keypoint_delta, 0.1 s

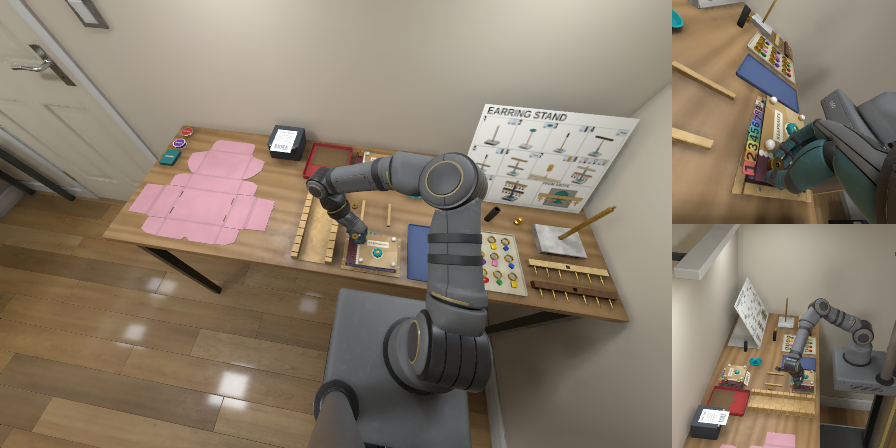R 59 666 346, 0 100 0, 80 0 -60, 14, tips 13 24 105, 18 52 106, 4 51 105. Base. Head 9 60. Camera 709, 0 86 50, 100 0 0

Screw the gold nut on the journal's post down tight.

R500500500517501495485501503t501511497i499492497m500496499 B500500500
